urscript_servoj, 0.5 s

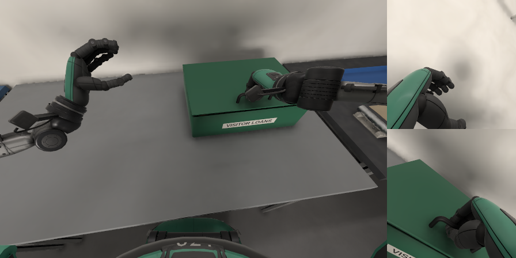R joints 123 69 -124 134 33 -53 80, 500 -180 151, 29 5 -96, 95 13 30, 0, tips 14 48 122, 18 55 125, 4 47 123, -12 49 121, -28 62 109. L joints 101 88 -122 131 91 47 36, 473 177 286, 49 -87 0, -67 -38 -64, 62, tips 15 -8 124, 21 -85 125, 4 -85 125, -12 -86 121, -28 -88 109. Torso joints 231. Base. Head 0 46. Camera 140 0 473, 59 0 -81, 0 -100 0
servoj([2.1413, 1.2082, -2.1689, 2.3382, 0.5795, -0.9247, 1.4015]) # right
rq_move(255) # right
set_thumb([0.014, 0.048, 0.122]) # right
set_index([0.018, 0.055, 0.125]) # right
set_middle([0.004, 0.047, 0.123]) # right
set_ring([-0.012, 0.049, 0.121]) # right
set_little([-0.028, 0.062, 0.109]) # right
servoj([1.7691, 1.5312, -2.1233, 2.2807, 1.5918, 0.8141, 0.6282]) # left
rq_move(90) # left
set_thumb([0.015, -0.008, 0.124]) # left
set_index([0.021, -0.085, 0.125]) # left
set_middle([0.004, -0.085, 0.125]) # left
set_ring([-0.012, -0.086, 0.121]) # left
set_little([-0.028, -0.088, 0.109]) # left
set_torso([0.231])
set_base([0.000, 0.000, 0.0000])
set_head([0.0007, 0.7981])

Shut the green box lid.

servoj([2.1281, 1.2034, -2.1717, 2.3387, 0.5623, -0.9329, 1.4166]) # right
set_thumb([0.020, 0.076, 0.105]) # right
set_index([0.019, 0.034, 0.116]) # right
set_middle([0.005, 0.041, 0.120]) # right
set_ring([-0.012, 0.046, 0.119]) # right
set_little([-0.028, 0.059, 0.109]) # right
servoj([1.7696, 1.5334, -2.1231, 2.2828, 1.5913, 0.8135, 0.6276]) # left
rq_move(91) # left
set_ring([-0.012, -0.087, 0.121]) # left
set_little([-0.028, -0.087, 0.109]) # left
set_head([0.0007, 0.7961])
